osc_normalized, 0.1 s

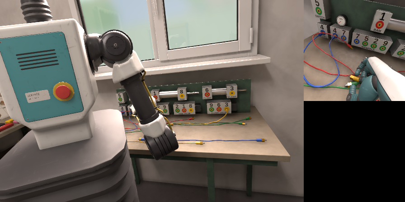R 418 -275 38, 24 38 -89, 84 -54 0, 14, tips 17 26 106, 17 68 108, 6 43 74, -10 40 66, -21 39 60. Base. Camera -552 -165 478, 94 -18 -29, -23 -96 -14

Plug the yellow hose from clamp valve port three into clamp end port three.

[-0.003, 0.000, 0.002, 0.000, 0.000, 0.000, 0.71, 0.000, 0.000, 0.000, 0.000, 0.000, 0.000, 0.000, 0.000, 0.000, 0.000, 0.000, 0.000, 0.000, 0.000, 0.000, -0.022, -0.042, -0.001]
